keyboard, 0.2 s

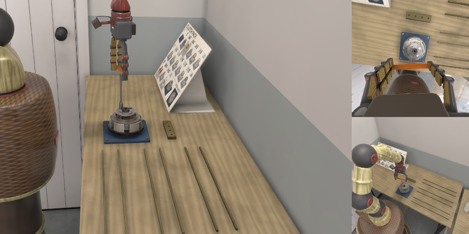R -159 494 1347, 0 100 0, 35 0 -94, 93. Base. Camera 1544, 3 44 90, 100 -6 0

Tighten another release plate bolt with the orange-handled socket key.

> r2 q2 x9
